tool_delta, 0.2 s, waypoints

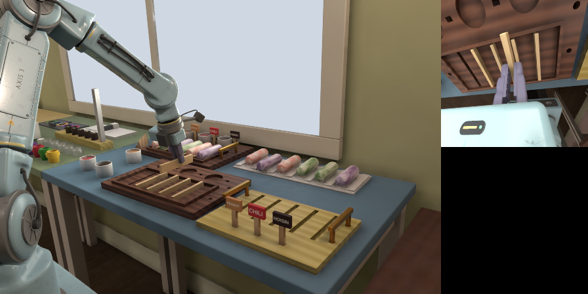R -127 311 940, 15 97 18, 78 0 -63, 7. Base. Camera 415, -1 29 96, 100 5 0

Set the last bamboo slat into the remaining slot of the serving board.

R492449503500499499493 B500500500
